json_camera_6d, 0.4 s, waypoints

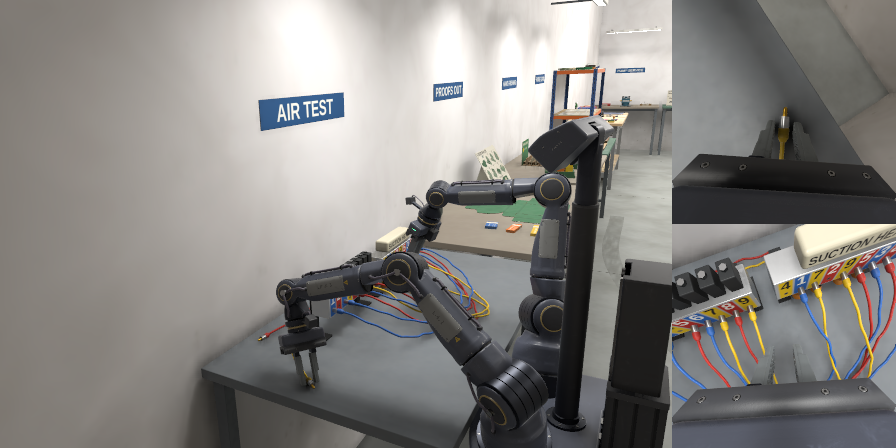R 248 90 1665, -26 80 54, 71 -22 67, 24. L -67 391 1312, 20 97 -13, -92 14 -36, 24. Base. Camera 746, -4 -96 -27
{"right": {"position": [0.248, 0.090, 1.665], "rotation": [-0.656, -0.557, 0.509, 0.707, -0.218, 0.673], "gripper": 0.024}, "left": {"position": [-0.067, 0.391, 1.312], "rotation": [0.333, -0.192, -0.923, -0.922, 0.139, -0.362], "gripper": 0.024}, "base": [0.000, 0.000, 0.000]}

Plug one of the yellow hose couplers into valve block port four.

{"right": {"position": [0.248, 0.090, 1.665], "rotation": [-0.656, -0.557, 0.509, 0.707, -0.218, 0.673], "gripper": 0.036}, "left": {"position": [-0.067, 0.393, 1.313], "rotation": [0.334, -0.193, -0.922, -0.921, 0.138, -0.363], "gripper": 0.000}, "base": [0.000, 0.000, 0.000]}
